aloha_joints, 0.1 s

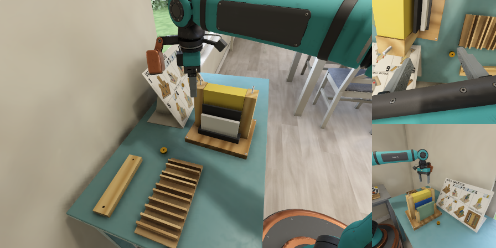R joints 19 0 89 0 92 -43, 616 -196 272, 0 -1 -100, -39 92 0, 80. Camera 396 282 581, 36 -65 -67, -90 -42 -7
[0.337, -0.009, 1.547, -0.007, 1.603, -0.742, 0.72]

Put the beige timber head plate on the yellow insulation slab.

[0.243, 0.012, 1.568, 0.001, 1.559, -0.874, 0.72]
